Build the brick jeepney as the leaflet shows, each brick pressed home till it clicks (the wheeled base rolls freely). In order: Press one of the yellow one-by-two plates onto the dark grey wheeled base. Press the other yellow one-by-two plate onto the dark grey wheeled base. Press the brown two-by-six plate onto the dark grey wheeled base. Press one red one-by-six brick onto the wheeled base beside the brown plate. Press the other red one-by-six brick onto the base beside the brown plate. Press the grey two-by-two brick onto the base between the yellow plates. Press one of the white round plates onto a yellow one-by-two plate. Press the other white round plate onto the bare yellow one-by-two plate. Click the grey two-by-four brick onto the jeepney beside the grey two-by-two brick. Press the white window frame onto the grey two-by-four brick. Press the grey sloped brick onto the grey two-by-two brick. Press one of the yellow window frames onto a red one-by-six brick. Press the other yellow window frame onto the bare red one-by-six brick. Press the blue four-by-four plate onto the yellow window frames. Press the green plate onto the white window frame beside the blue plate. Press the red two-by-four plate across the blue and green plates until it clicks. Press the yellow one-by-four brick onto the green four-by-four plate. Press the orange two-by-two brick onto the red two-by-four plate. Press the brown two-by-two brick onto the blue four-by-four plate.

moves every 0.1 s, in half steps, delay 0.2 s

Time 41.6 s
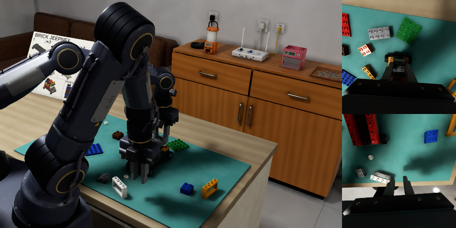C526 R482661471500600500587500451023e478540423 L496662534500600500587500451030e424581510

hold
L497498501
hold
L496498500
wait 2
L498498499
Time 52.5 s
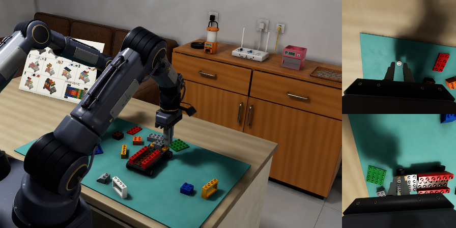C526 R502664532500600500451500413008e484562470 L437670591500600500587500452021e389574541

hold
R499504497
R499508497
hold
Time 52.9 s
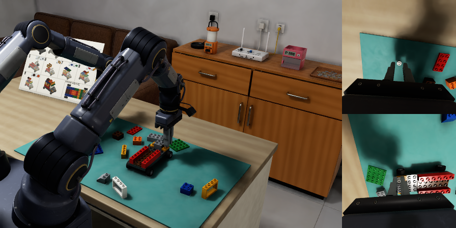C526 R502665532500600500451500413008e484562470 L437670591500600500587500452021e389574541

R499504497
hold
hold
R499500497500500500510 L501510498
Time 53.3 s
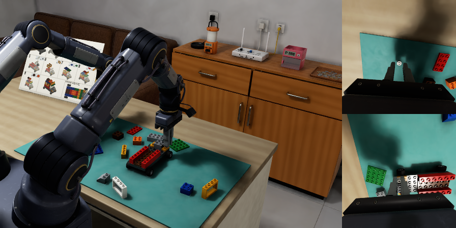C526 R502665532500600500452500413008e484562470 L437670591500600500587500452021e389574541

R499498497500500500509 L501520498
R499498497 L499522497
L499518497500500500478
L499512497
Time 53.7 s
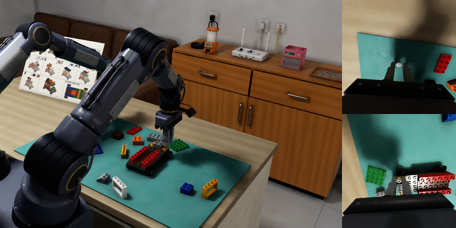C526 R502666532500600500452500413018e484562470 L438673591500600500587500452021e390576542

hold
hold
L499498497
hold
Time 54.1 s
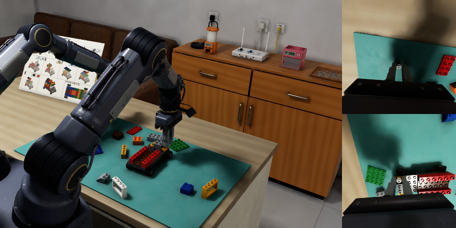C526 R502665532500600500452500413017e484562470 L438675591500600500587500452009e390577542

hold
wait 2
R502480490500494500500 L506474490500494500500
R504464480500490500500 L517452481500484500500
R509462463500482500500 L535440463500470500500
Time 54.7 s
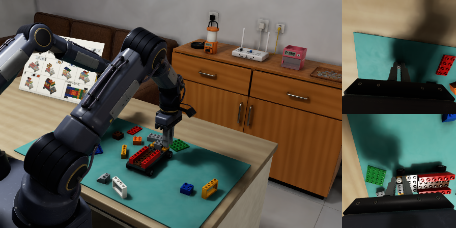C526 R502665532500600500452500412017e484562470 L438675591500600500588500452008e390577542

R514472445500472500540 L548446446500456500500
R522480427500462500540 L565454432500444500500
R528488412500454500540 L576464421500434500500
R529496404500450500540 L580474418500430500500
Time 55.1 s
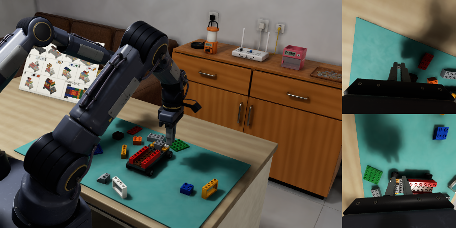C526 R506658520501600500472500404017e486555458 L449662580500600500598500483008e395569533

R530500398500446500540 L581482415500426500500
R529504399499448502500 L581490415500426500500
R528506408499452502500 L580496416501428498500
R522510422500458500500 L580500418501428498500
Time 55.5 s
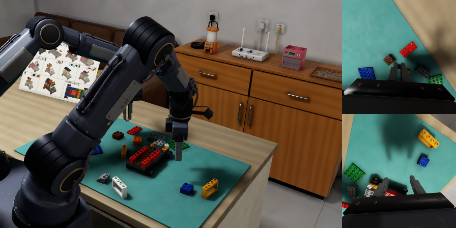C526 R513658499500600500510500400071e489550442 L467658562499600500594501535008e408568521

R515510439498466499500 L577504419500430500500
R511508457498478499500 L569506427500436500500
R506506474500488500500 L555506441501448498500
R500502489500494500500 L537504459499462497500
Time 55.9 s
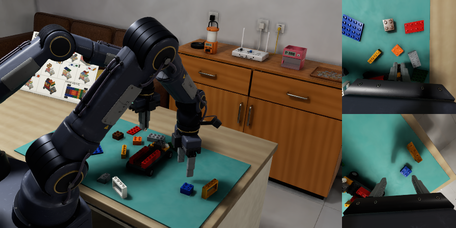C526 R517660486500600500534500406071e490549434 L484659545499600500565500576008e419573509

L522504472499476497500
L509502489
R498498499 L502500496500498500500
hold
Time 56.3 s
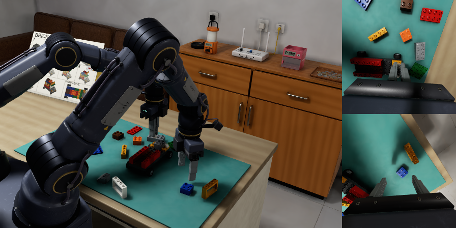C526 R517661485500600500537500407071e490549433 L490660539500600500549500587008e423576505

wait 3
L496498500
L495498502
hold
hold
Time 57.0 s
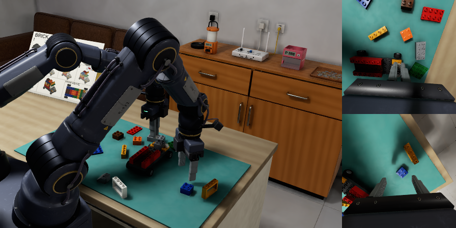C526 R518661484500600500537500407071e490549433 L490660539500600500549500587008e423576506

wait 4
L496506498
L496514498502498501500
L498518499
L499518497500500500500
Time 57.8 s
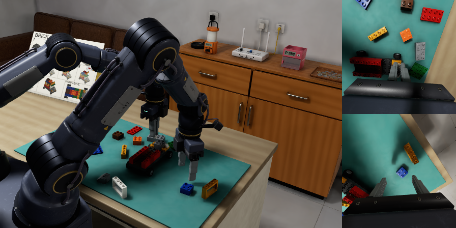C526 R518661484500600500536500407071e490549433 L489661539500600500549500587008e423576505

L501512498
L501506498
L499502497
L496502498
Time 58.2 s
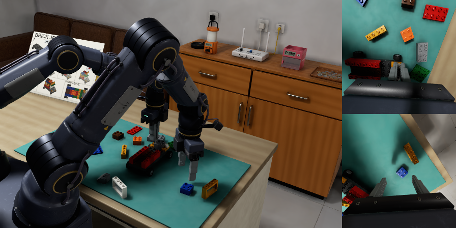C526 R518661485500600500537500407071e490549433 L490665539499600500548500588008e424578506

hold
hold
L497504501
L498508499
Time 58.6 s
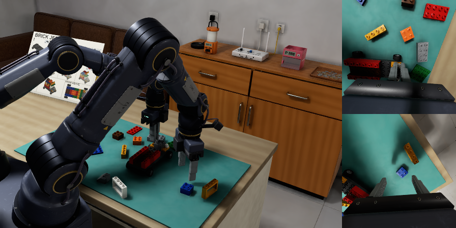C526 R518661484500600500537500407071e490549433 L490665539500600500548500588008e424578506

L496508498
hold
hold
hold
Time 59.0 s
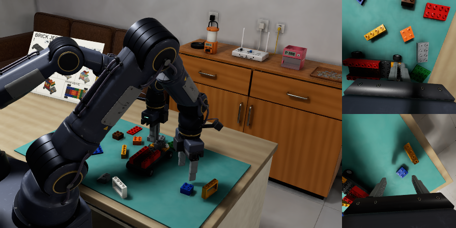C526 R518661484500600500537500407071e490549433 L490666539500600500548500588008e424579506

L498500499500500500510
L498498499500500500508
hold
hold
hold
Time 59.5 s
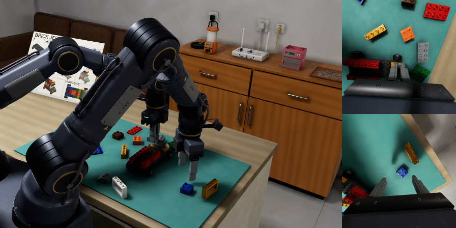C526 R518661485500600500537500407071e490549433 L490666539499600500548500588008e424579506

hold
L496498500
hold
hold
hold
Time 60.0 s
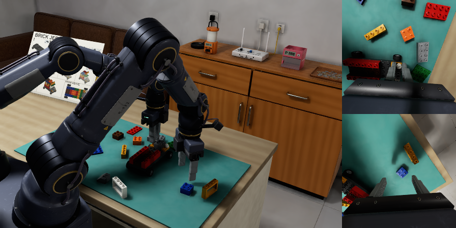C526 R518661484500600500536500407071e490549433 L490665539500600500548500588016e424579506

L488478497500506500500
R497498501 L476460496500516500500
R494494510501496498500 L456456492501530498500
R487490525501490498500 L435466490500544500512
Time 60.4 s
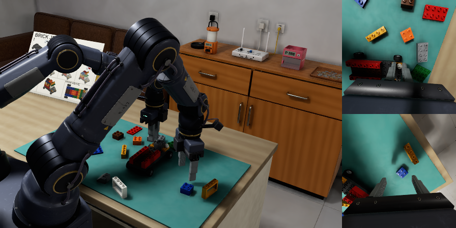C526 R518661485500600500536500407071e490549433 L488661539500600500553500585016e422574505

R478486552500482500500e510510522 L416474489500558500500
R471486575500474500500 L406482487500566500500
R464486598500468500500 L397490487499570502500
R458486610500464500500 L396494485499570502500
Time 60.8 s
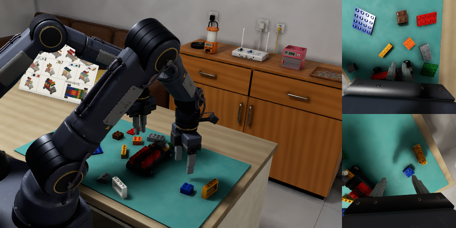C526 R515659493500600500545500411071e491550435 L474656537500600501578499562021e414563505

R457488619500460500500 L396498485499572502500
R456492616500460500500 L396502485499572502500
R457498614500460500500 L398504486500570500500
R456502616501460498500 L396506485500570500500
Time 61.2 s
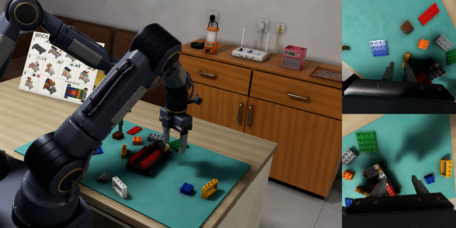C526 R506656516500600500568500427071e492555449 L452656534500600501599500514028e397550508

R458510617503460499500 L396508485499572502500
R459518613502462501500 L400508484499570502500
R462528601500466500500 L400510484499570502500
R466534586501470498500 L396510485499572502500
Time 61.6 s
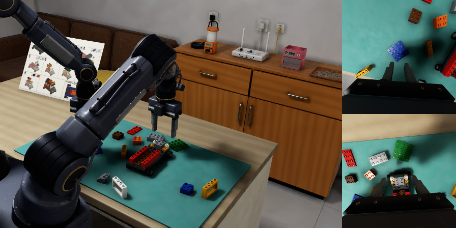C526 R497658541500600500587500450071e490566468 L431657531501600500593500462028e380543511

R477534560503480499500 L396510485500572500500
R488528534503490499500 L405510484500568500500
R496518516502494501500 L413510485499560502500
L429508488499550502500
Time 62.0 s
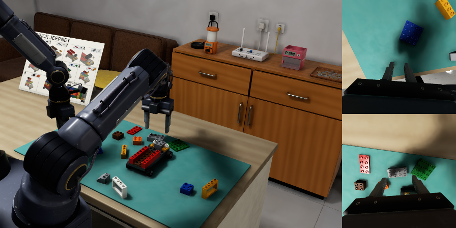C526 R491666559500600500595500468071e485581485 L406660527501600500555500417028e360539512

L449506492500536500500
L468504493502522501500
L484502496502510501500
hold
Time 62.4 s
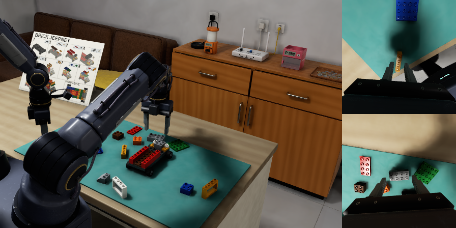C526 R491667559499600500595501469071e485582485 L395661526501600500531500405028e353538511

hold
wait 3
L503500499
hold
hold
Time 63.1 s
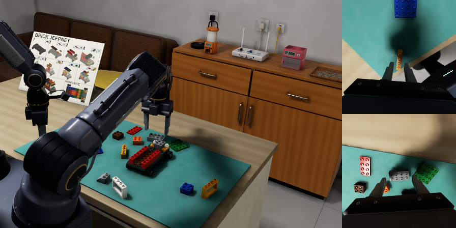C526 R491667559499600500595501469071e485582485 L394662525500600500529500404028e352538511

hold
R499518497
R499536497
R499538497e507524505
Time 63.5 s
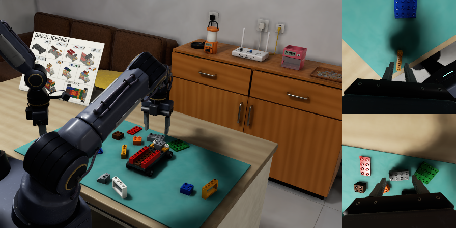C526 R491667559499600500595501469071e485583486 L395662525500600500529500404028e352538511

R501522498501500498460e506516502
R499512497501500498460
R499504497500500500460
hold
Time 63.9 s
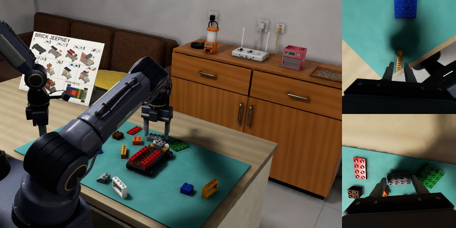C526 R491674559500600500595500469071e486586486 L395662525500600500529500404028e352539511

hold
hold
hold
R499498497500500500490
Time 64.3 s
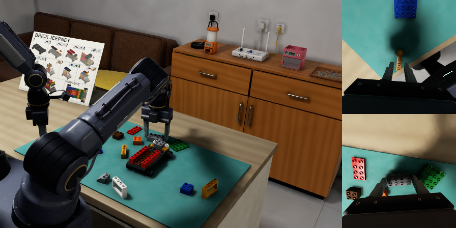C526 R491674559500600500595500469064e486586487 L395662525500600500529500404028e352539511

R499498497500500500490
R498498499500500500490
hold
hold
R500472494
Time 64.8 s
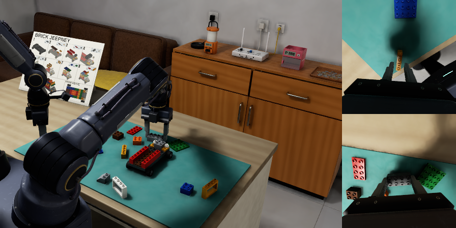C526 R491674559500600500595500469063e486586487 L395662525500600500529500404028e352539511

R501444487500502500500
R500418470497506501500
R499414445495510502500
R500428418494514504500
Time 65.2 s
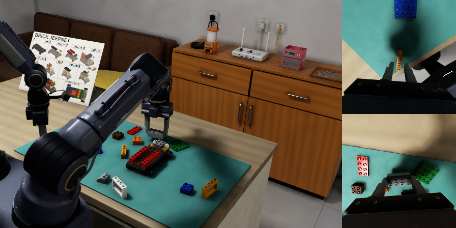C526 R491667558500600500595500468063e486582485 L395662525500600500529500404028e352539511

R500456396491516505500
R501490394490518504500
R501514405490516504500
R500524433492510503500e518490468
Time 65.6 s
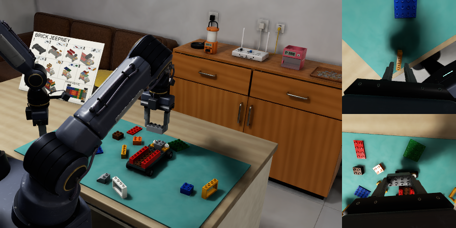C526 R491654537497600494590500456063e489564468 L395662525500600500529500404028e352539511

R500524459497506501500
R500514480498504499500
R499504493
hold
